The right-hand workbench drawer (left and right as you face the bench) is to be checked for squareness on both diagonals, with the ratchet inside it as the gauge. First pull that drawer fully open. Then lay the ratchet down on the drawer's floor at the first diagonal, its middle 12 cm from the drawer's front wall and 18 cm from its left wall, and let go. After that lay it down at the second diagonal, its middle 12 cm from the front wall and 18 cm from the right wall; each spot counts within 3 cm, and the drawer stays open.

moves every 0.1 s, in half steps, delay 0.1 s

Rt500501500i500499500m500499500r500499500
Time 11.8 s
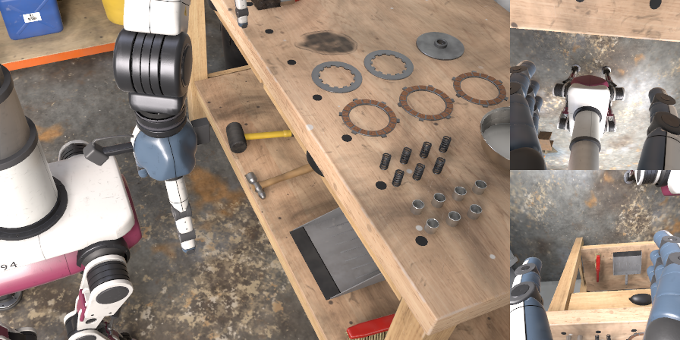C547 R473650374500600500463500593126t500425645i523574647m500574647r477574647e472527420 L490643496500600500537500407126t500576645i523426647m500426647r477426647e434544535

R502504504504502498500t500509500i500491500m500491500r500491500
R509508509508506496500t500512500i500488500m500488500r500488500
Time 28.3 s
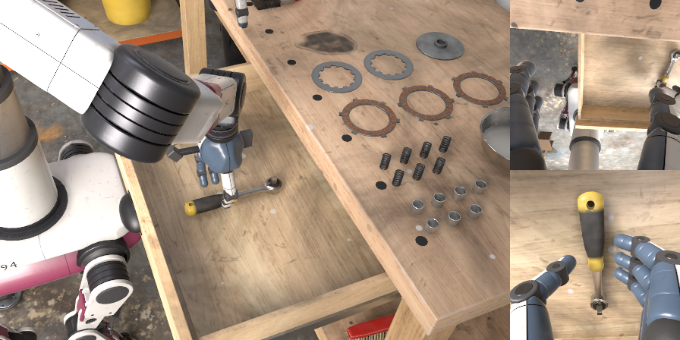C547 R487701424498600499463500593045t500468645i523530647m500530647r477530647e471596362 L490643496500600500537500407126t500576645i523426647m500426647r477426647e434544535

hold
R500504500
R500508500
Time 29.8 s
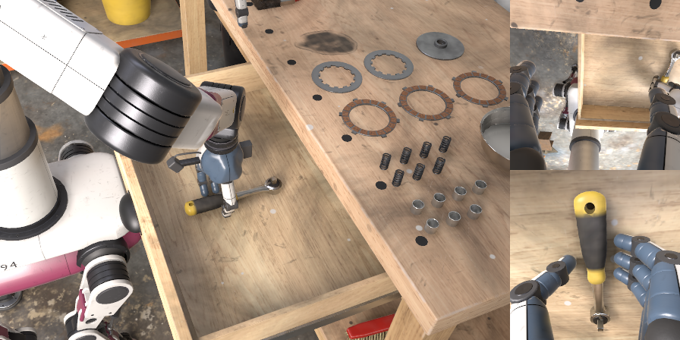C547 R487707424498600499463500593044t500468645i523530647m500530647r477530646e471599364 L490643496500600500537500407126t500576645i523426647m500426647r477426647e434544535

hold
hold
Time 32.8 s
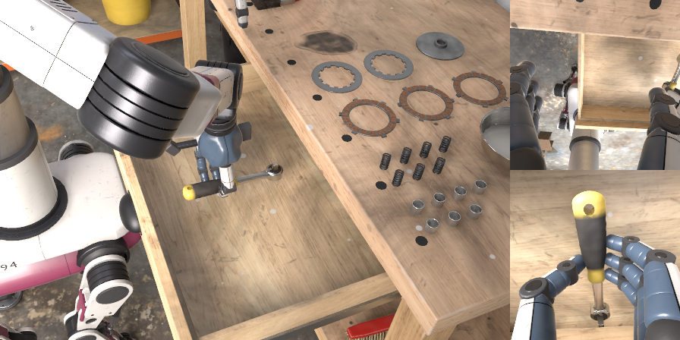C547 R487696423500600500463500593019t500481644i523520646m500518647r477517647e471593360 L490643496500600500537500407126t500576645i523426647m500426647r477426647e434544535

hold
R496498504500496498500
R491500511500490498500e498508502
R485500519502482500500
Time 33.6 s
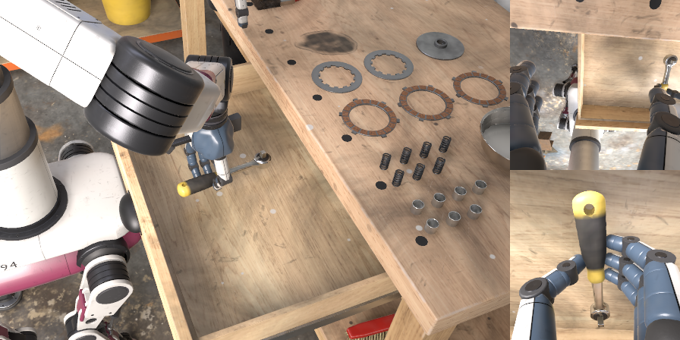C547 R483696429500600500447500585019t500481644i523520646m500518647r477517647e473594363 L490643496500600500537500407126t500576645i523426647m500426647r477426647e434544535

R470500536500464500500e510508529
R470500534500464500500e508510528
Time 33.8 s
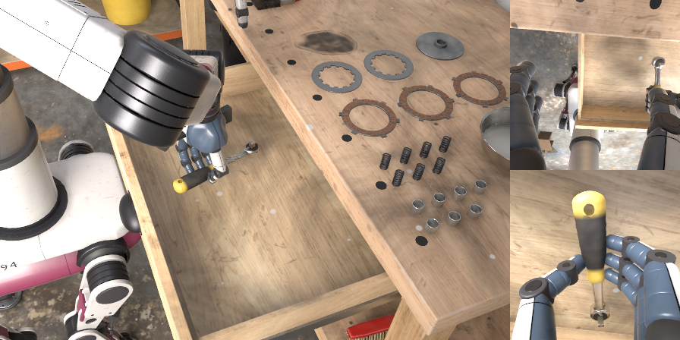C547 R480696433501600500436500576019t500481644i523520646m500518647r477517647e474594366 L490643496500600500537500407126t500576645i523426647m500426647r477426647e434544535

R470500534500464500500e508508530
R470500536502466500500e510504531
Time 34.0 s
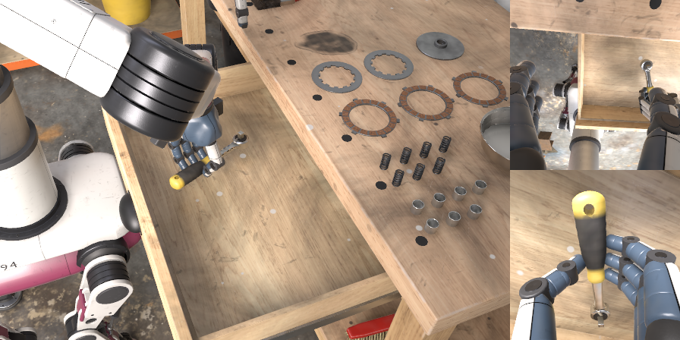C547 R476697436500600500426500567019t500481644i523520646m500518647r477517647e475595369 L490643496500600500537500407126t500576645i523426647m500426647r477426647e434544535

R472500536502466500500t500521491r500488495e508506532
R476504530500470498500
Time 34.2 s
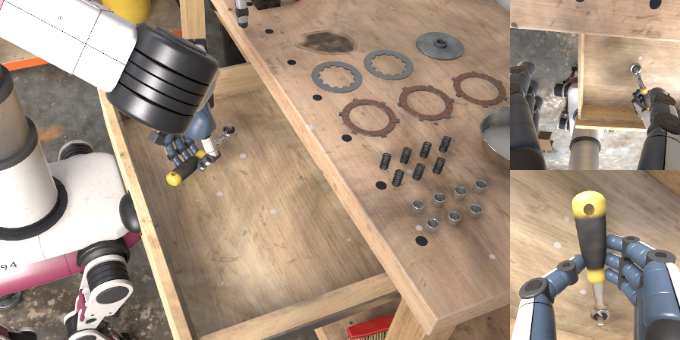C547 R473697440500600500418500557019t500481644i523520646m500518647r477517647e476596373 L490643496500600500537500407126t500576645i523426647m500426647r477426647e434544535

R479512523500476498500
R487524515502484500500
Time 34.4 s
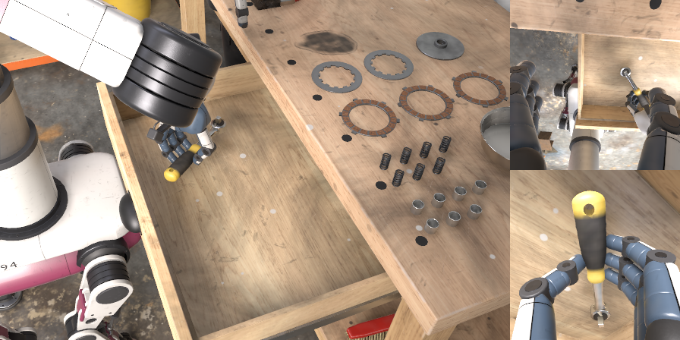C547 R471697443500600500412500547019t500481644i523520646m500518647r477517647e477597376 L490643496500600500537500407126t500576645i523426647m500426647r477426647e434544535

R494534508
R498536502
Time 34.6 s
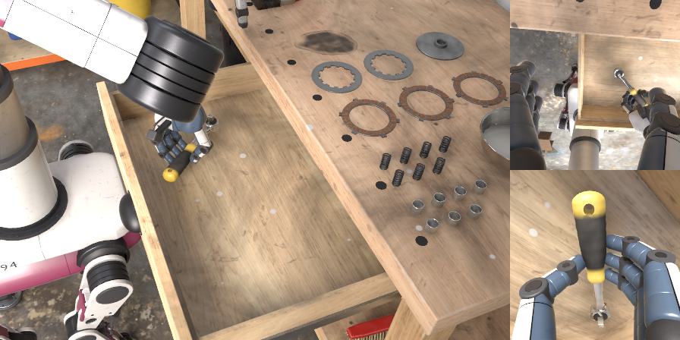C547 R469700445500600500409500541019t500481644i523520646m500518647r477517646e477598379 L490643496500600500537500407126t500576645i523426647m500426647r477426647e434544535

R500534500e492522508
R500522500e494518504
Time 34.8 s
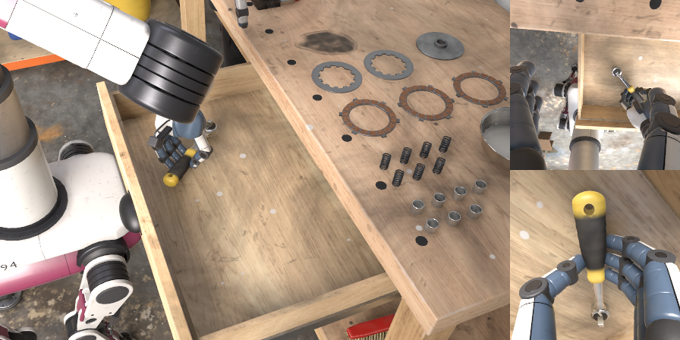C547 R469704446500600500408500540019t500481644i523520646m500518647r477517646e476600381 L490643496500600500537500407126t500576645i523426647m500426647r477426647e434544535

Re498508502
hold
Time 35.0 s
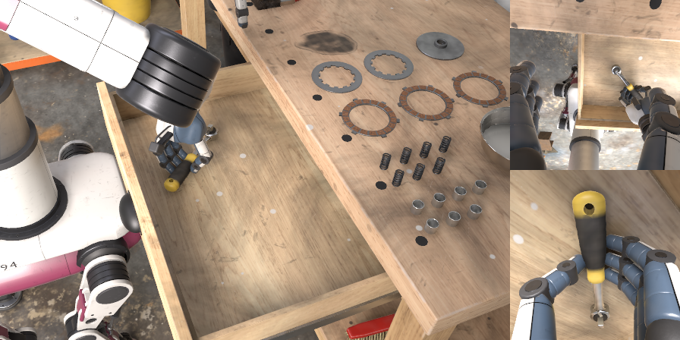C547 R469707446500600500408500540019t500481644i523520646m500518647r477517646e476602381 L490643496500600500537500407126t500576645i523426647m500426647r477426647e434544535

R500498500500498500500
hold
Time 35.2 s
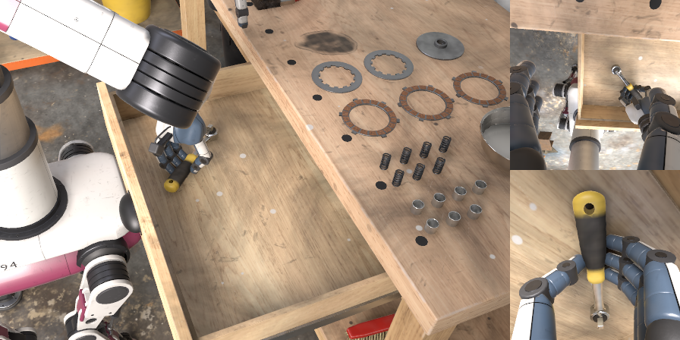C547 R469707446500600501408500540019t500481644i523520646m500518647r477517646e476602381 L490643496500600500537500407126t500576645i523426647m500426647r477426647e434544536

hold
R500500500t500519492i500489497m500488496r500489496
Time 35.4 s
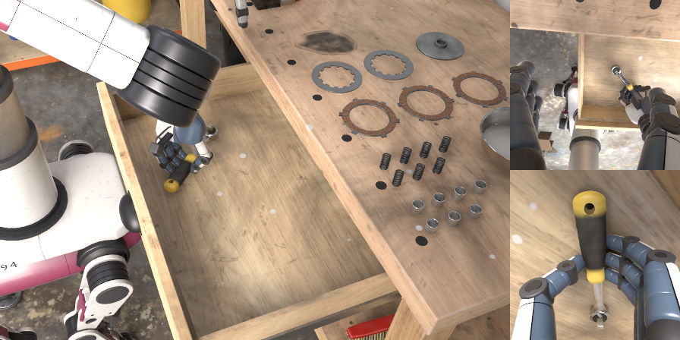C547 R469707446500600500408500540019t500481644i523520646m500518647r477517646e476602381 L490643496500600500537500407126t500576645i523426647m500426647r477426647e434544536

Rt500509497i500495499m500495498r500495498
Rt500499500i500501500m500501500r500501500
Rt500498500i500502500m500502500r500502500
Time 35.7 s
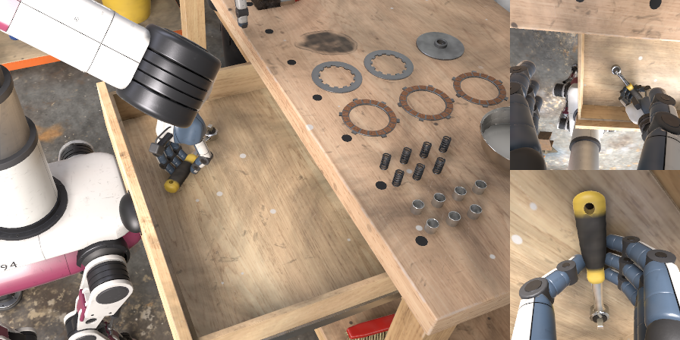C547 R469707446500600500408500540020t500480645i523520646m500518647r477517646e476602381 L490643496500600500537500407126t500576645i523426647m500426647r477426647e434544536

Rt500497500i500503500m500503500r500503500
Rt500497500i500504500m500504500r500504500
Rt500493500i500506500m500507500r500508500
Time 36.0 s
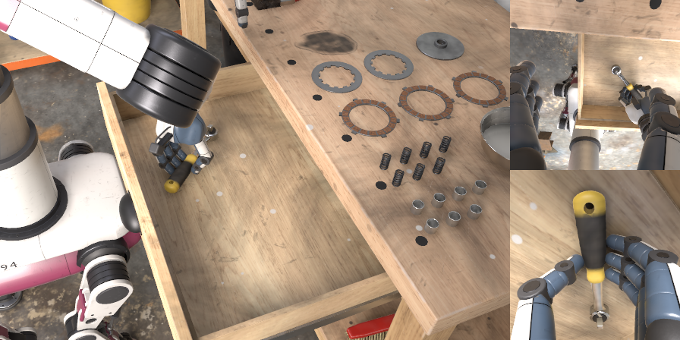C547 R469707446500600500408500540024t500478645i523522646m500520647r477519646e476602381 L490643496500600500537500407126t500576645i523426647m500426647r477426647e434544536

Rt500494500i500504500
hold
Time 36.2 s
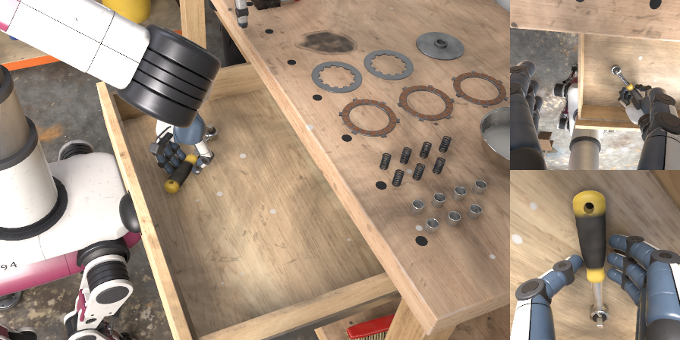C547 R469707446500600501408500540031t500475645i523525647m500524647r477523647e476602381 L490643496500600500537500407126t500576645i523426647m500426647r477426647e434544536

hold
Rt500498500i500501500m500502500r500502500
R500490500t500496500i500503500m500504500r500504500
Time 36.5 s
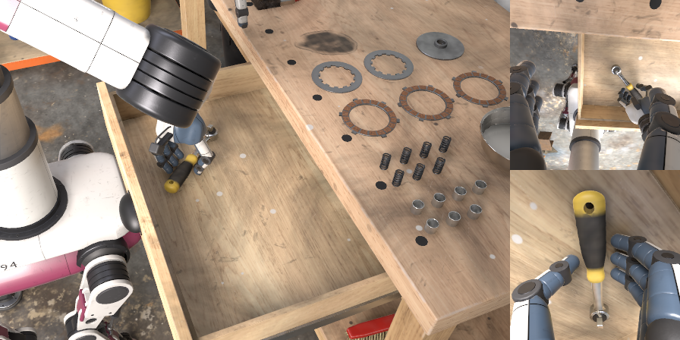C547 R469707446500600501408500540037t500472645i523527647m500526647r477526647e476602381 L490643496500600500537500407126t500576645i523426647m500426647r477426647e434544536

R500476500
R500460500
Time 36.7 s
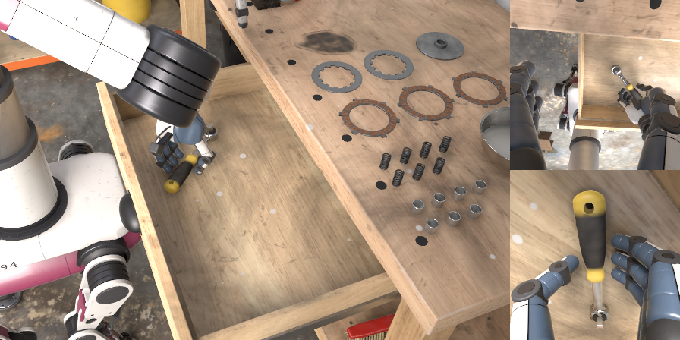C547 R469706446500600501408500539039t500471645i523527647m500528647r477527647e476602381 L490643496500600500537500407126t500576645i523426647m500426647r477426647e434544536

R500448500t500499500e505476484
R502440500e505472482
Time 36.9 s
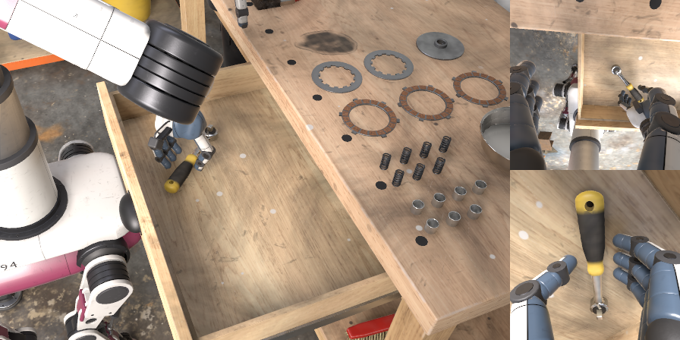C547 R469702446500600501408500540043t500469645i523529647m500530647r477530647e477599380 L490643496500600500537500407126t500576645i523426647m500426647r477426647e434544536

R500440500e507468484
R500448500e507472488
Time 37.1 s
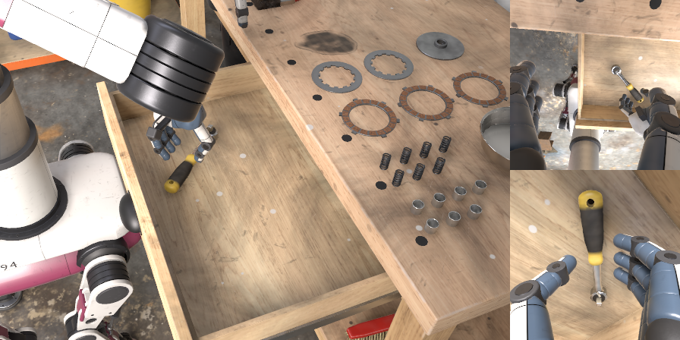C547 R469696446500600501408500539044t500469645i523529647m500530647r477530647e477596378 L490643496500600500537500407126t500576645i523426647m500426647r477426647e434544536

R500462500e506478492
R500480500e502490496
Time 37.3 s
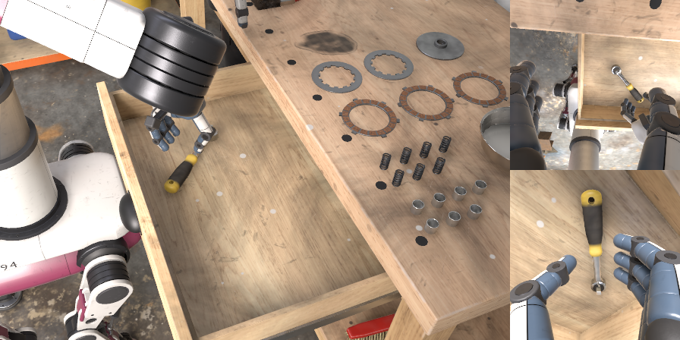C547 R469690446501600501408500539044t500469645i523530647m500530647r477530647e478593376 L490643496500600500537500407126t500576645i523426647m500426647r477426647e434544535

R500492500
hold
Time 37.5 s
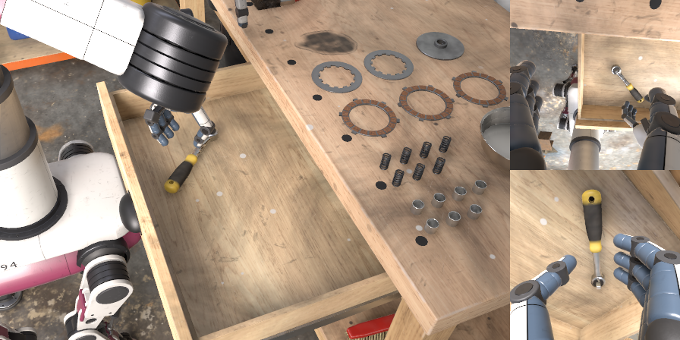C547 R469687446500600501408500540044t500469645i523530647m500530647r477530647e478592376 L490643496500600500537500407126t500576645i523426647m500426647r477426647e434544535

hold
R502516500
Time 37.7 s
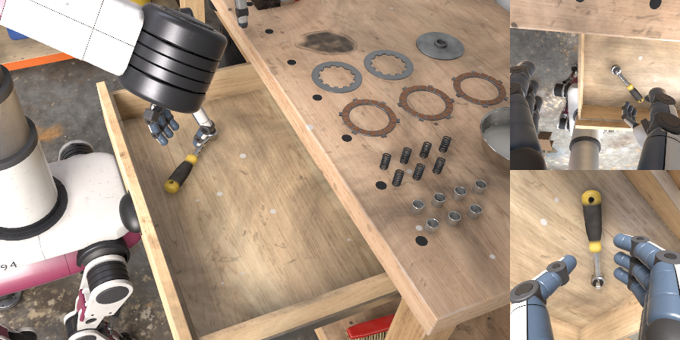C547 R469687446500600501408500540044t500469645i523530647m500530647r477530647e478592375 L490643496500600500537500407126t500576645i523426647m500426647r477426647e434544535

R502532500
R502550498498500500500
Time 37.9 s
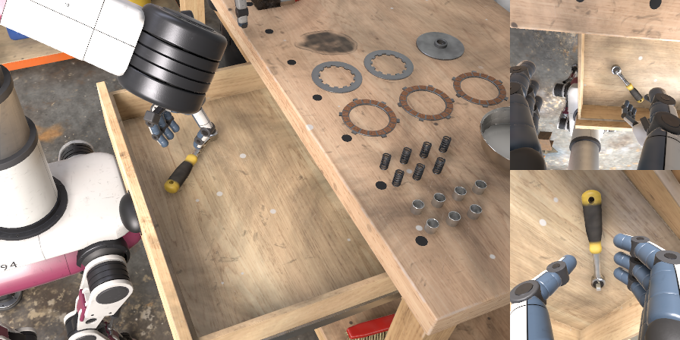C547 R469689446500600500408500540044t500469645i523530647m500530647r477530647e478592376 L490643496500600500537500407126t500576645i523426647m500426647r477426647e434544535

R500560498e493532514
R500558498e491534513
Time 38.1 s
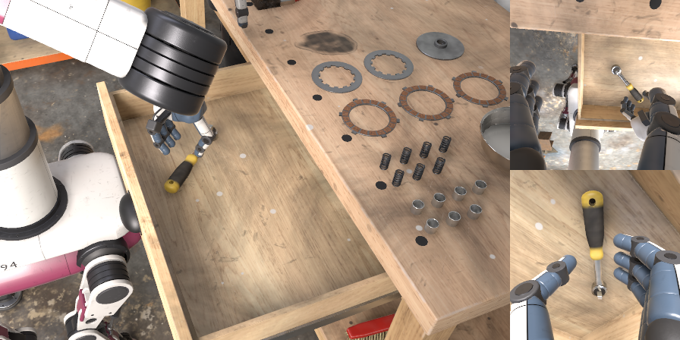C547 R469695445500600500408500540044t500469645i523530647m500530647r477530647e478594378 L490643496500600500537500407126t500576645i523426647m500426647r477426647e434544535

R500552498e491530513
R500544500e493524512
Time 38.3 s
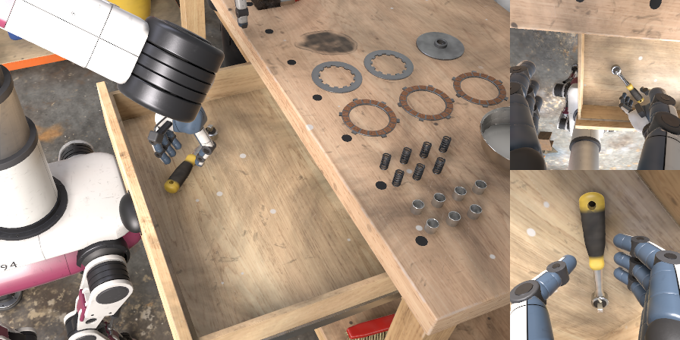C547 R469701445500600499408500540044t500469645i523530647m500530647r477530647e477598379 L490643496500600500537500407126t500576645i523426647m500426647r477426647e434544535

R500534500e495518510
R500518500e496512504
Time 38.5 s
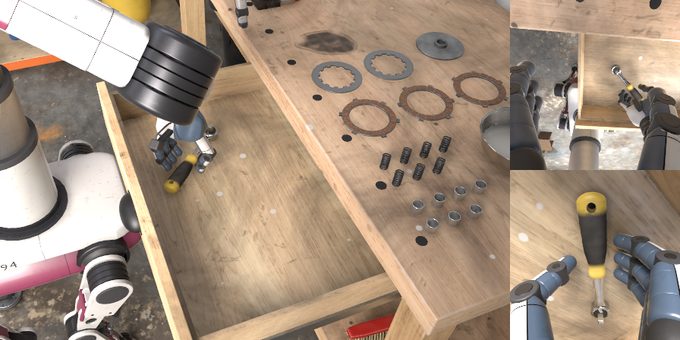C547 R469706445500600499408500540044t500469645i523530647m500530647r477530647e476601381 L490643496500600500537500407126t500576645i523426647m500426647r477426647e434544535

R500506500
hold
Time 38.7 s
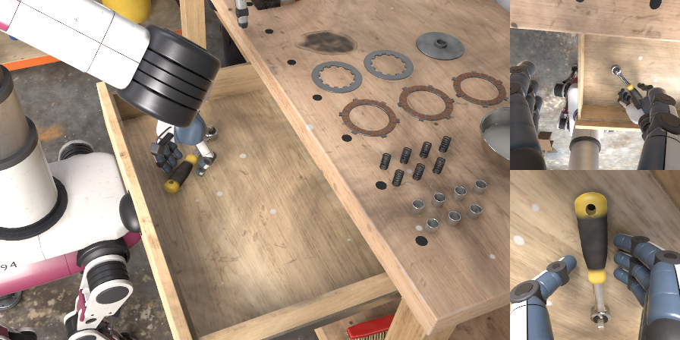C547 R469707445500600500408500540044t500469645i523530647m500530647r477530647e476602381 L490643496500600500537500407126t500576645i523426647m500426647r477426647e434544535

Rt500504500i500496500m500495500r500496500
Rt500505500i500495500r500495500
Rm500494500r500495500
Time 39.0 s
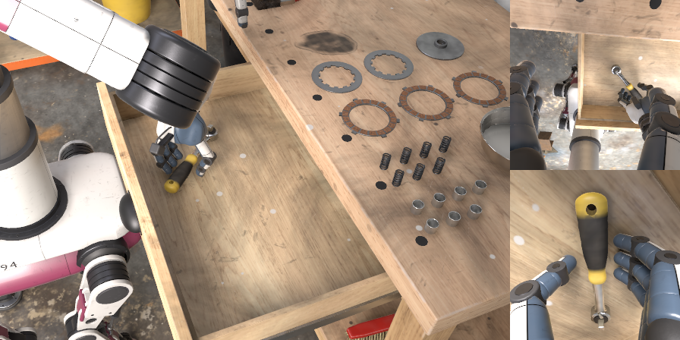C547 R469707445500600500408500540043t500469645i523529647m500530647r477530647e476602381 L490643496500600500537500407126t500576645i523426647m500426647r477426647e434544536

Rt500505500i500495500m500494500r500495500
Rt500505500i500495500m500494500r500495500
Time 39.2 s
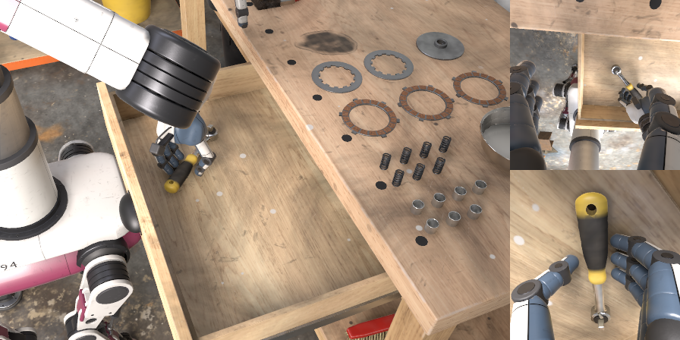C547 R469707445500600500408500540036t500472645i523526647m500526647r477526647e476602381 L490643496500600500537500407126t500576645i523426647m500426647r477426647e434544536

Rt500505500i500495500m500494500r500495500
Rt500505500i500495500m500494500r500495500
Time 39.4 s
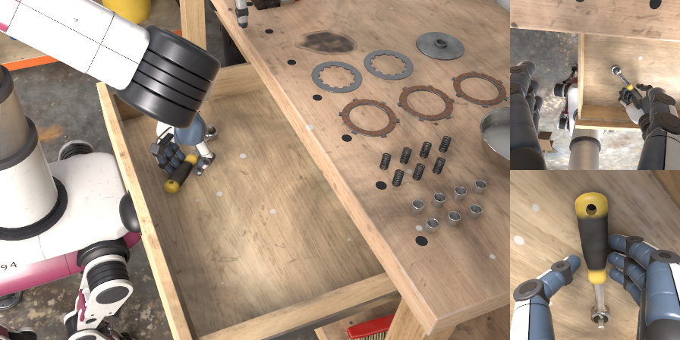C547 R469707445500600500408500540030t500474645i523523647m500523647r477524647e476602381 L490643496500600500537500407126t500576645i523426647m500426647r477426647e434544536

Rt500505500i500501500m500494500r500495500
Rt500505500i500502500m500494500r500495500
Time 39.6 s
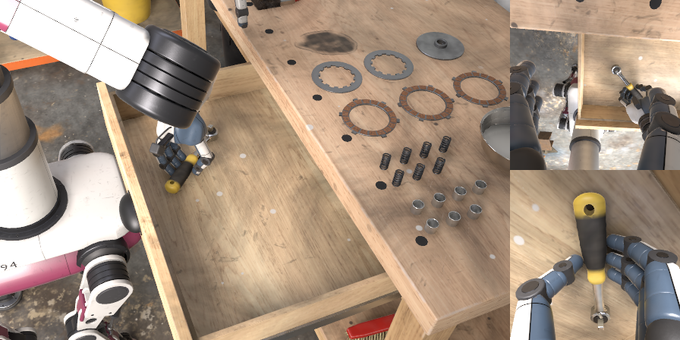C547 R469707445500600500408500540025t500477645i523521647m500520647r477521647e476602381 L490643496500600500537500407126t500576645i523426647m500426647r477426647e434544536

Rt500499500m500499499r500495500
Rt500499500r500498500
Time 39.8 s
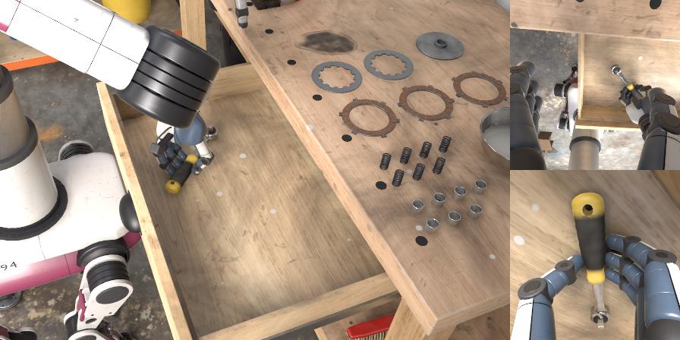C547 R469707445500600500408500540022t500479645i523522647m500518648r477518647e476602381 L490643496500600500537500407126t500576645i523426647m500426647r477426647e434544536

Rt500509497i500494499m500493498r500496499
Rt500519493i500490497m500489497r500493497
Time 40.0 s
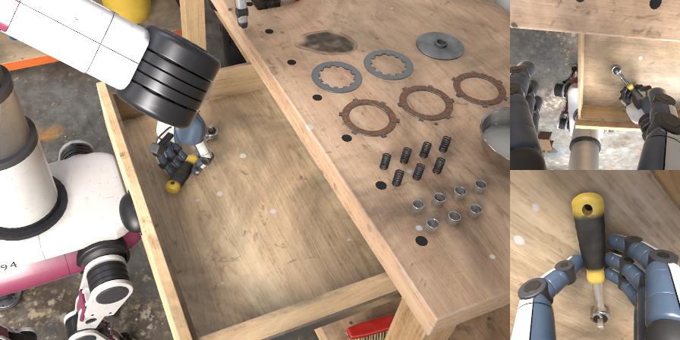C547 R469707445500600500408500540023t500477645i523523647m500519647r477517647e476602381 L490643496500600500537500407126t500576645i523426647m500426647r477426647e434544536

Rt500525489i500486496m500485495r500489495
R500498500r500488496
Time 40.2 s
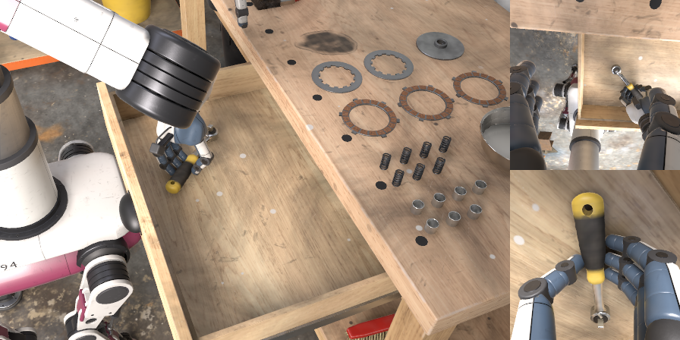C547 R469707445500600500408500539020t500480645i523520646m500518647r477517647e476602381 L490643496500600500537500407126t500576645i523426647m500426647r477426647e434544536

R500488500m500485495r500488496
R500474500t500522490
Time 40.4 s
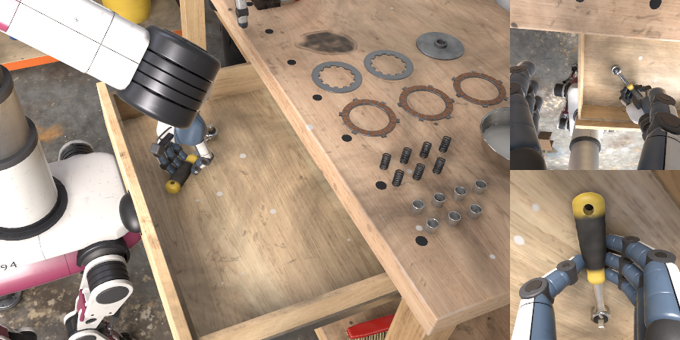C547 R469707445500600500408500539019t500481644i523520646m500518647r477517646e476602381 L490643496500600500537500407126t500576645i523426647m500426647r477426647e434544536

R500462500
R500456500r500487495
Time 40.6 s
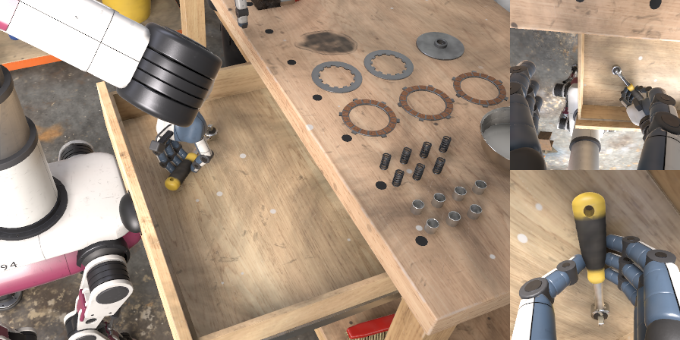C547 R469705445500600500408500539019t500481644i523520646m500518647r477517647e476601381 L490643496500600500537500407126t500576645i523426647m500426647r477426647e434544536

R500458500
R498468502e501488490
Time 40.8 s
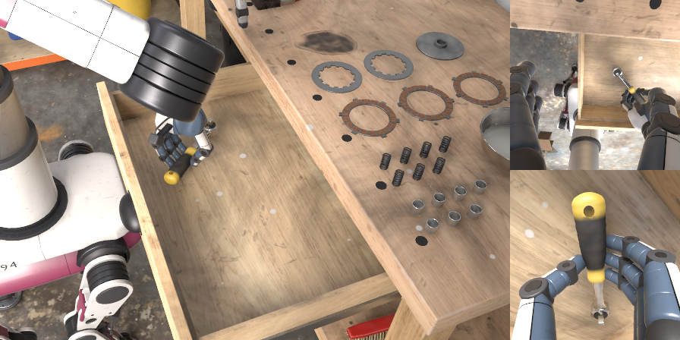C547 R469700445500600499408500540019t500481644i523520646m500518647r477517647e477598379 L490643496500600500537500407126t500576645i523426647m500426647r477426647e434544536

R500482502
hold
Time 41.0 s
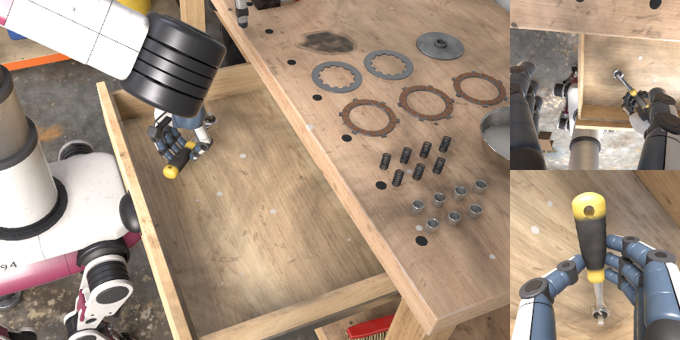C547 R469696445500600499408500540019t500481644i523520646m500518647r477517647e478596378 L490643496500600500537500407126t500576645i523426647m500426647r477426647e434544536

hold
hold
